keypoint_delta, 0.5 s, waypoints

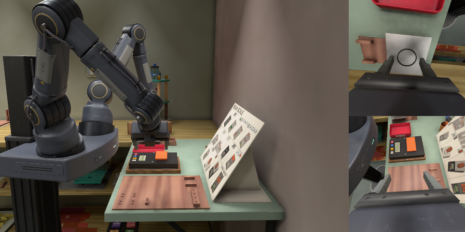R -76 284 919, -2 71 71, 100 0 3, 90. L -135 394 1490, 0 100 0, -100 0 -4, 71. Base. Camera 443, 0 19 98, 100 -1 0

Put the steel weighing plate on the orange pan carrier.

R500500500 L500511500 B500500500
